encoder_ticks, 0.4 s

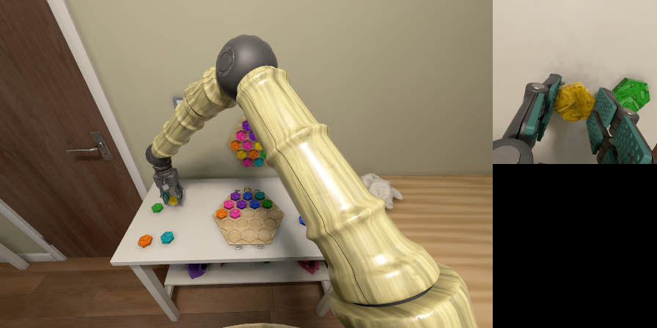R joints 123 -10 33 83 -33 -46 62, 770 163 51, 1 0 -100, 20 98 0, 43. Torso joints 595. Base. Head -13 36. Camera 136 -20 659, 78 -18 -59, -22 -97 0
3443,1930,2426,2993,1678,1525,2754,43,595,0,0,2048,1900,2461

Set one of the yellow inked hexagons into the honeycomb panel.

3507,1992,2412,3108,1666,1560,2747,36,596,0,0,2048,1900,2461
